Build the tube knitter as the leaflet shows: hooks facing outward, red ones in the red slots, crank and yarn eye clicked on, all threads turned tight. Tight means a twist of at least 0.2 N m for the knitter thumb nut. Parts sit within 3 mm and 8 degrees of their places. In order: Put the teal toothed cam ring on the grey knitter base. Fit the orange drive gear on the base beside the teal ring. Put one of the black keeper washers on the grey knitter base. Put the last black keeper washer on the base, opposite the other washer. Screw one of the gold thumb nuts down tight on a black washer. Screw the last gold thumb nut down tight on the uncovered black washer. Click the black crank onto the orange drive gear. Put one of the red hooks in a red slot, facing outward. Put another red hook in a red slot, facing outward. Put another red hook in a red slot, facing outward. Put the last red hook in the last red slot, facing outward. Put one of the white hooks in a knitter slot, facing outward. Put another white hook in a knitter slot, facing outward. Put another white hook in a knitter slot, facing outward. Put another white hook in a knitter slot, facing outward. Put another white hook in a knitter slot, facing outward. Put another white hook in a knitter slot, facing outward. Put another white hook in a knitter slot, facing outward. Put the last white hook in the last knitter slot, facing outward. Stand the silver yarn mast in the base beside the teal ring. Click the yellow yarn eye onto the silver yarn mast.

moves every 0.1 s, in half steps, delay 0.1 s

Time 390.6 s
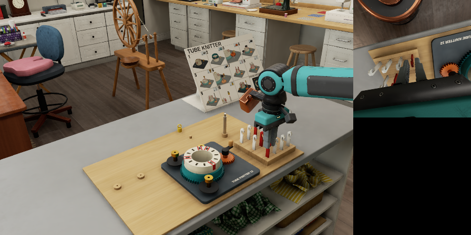C528 R572651478500600500418500443004

hold
R501498498
R501484498
R501470498
R501458498500504500500
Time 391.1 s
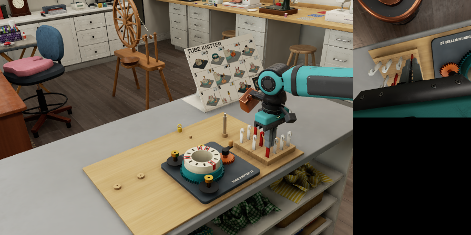C528 R572649478500600500418500443004

R497454497500514500500
R476446495500540500500
R450436488500570500500
R415438482500592500500
